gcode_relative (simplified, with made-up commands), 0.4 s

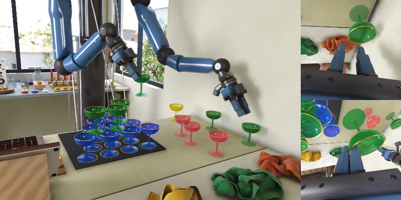R 435 -13 925, 47 37 -80, -38 91 19, 7. L 719 350 796, 58 7 -81, 11 98 17, 28. Base. Camera 1281 -541 1070, -79 56 -24, 57 82 4

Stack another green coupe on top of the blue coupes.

T1 G91 G1 X5.6 Y-92.9 Z21.9 A0.3 B0.1 C-6.3 S0.3
T2 G91 G1 X12.3 Y0.5 Z-4.0 A1.3 B-0.1 C-1.4 S28.0
